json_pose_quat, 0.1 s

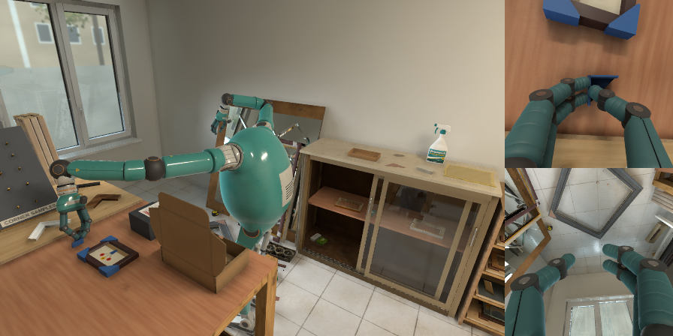R 383 -308 127, 36 -7 -93, 24 97 2, 35, tips 0 -27 146, 12 26 147, -12 26 147. L 289 787 24, -36 20 -91, 4 98 20, 0, tips 0 8 144, 12 -7 146, -12 -7 146. Base. Camera -608 1313 637, 38 -84 -38, -91 -42 2
{"right": {"position": [0.383, -0.308, 0.127], "rotation": [0.184, 0.121, 0.975, -0.014], "gripper": 0.035, "thumb": [0.000, -0.027, 0.146], "index": [0.012, 0.026, 0.147], "middle": [-0.012, 0.026, 0.147]}, "left": {"position": [0.289, 0.787, 0.024], "rotation": [0.185, -0.002, -0.977, -0.102], "gripper": 0.000, "thumb": [0.000, 0.008, 0.144], "index": [0.012, -0.007, 0.146], "middle": [-0.012, -0.007, 0.146]}, "base": [0.000, 0.000, 0.000]}

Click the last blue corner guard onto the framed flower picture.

{"right": {"middle": [-0.012, 0.026, 0.146]}, "left": {"thumb": [0.000, -0.001, 0.140], "index": [0.012, 0.000, 0.143], "middle": [-0.012, 0.001, 0.142]}}
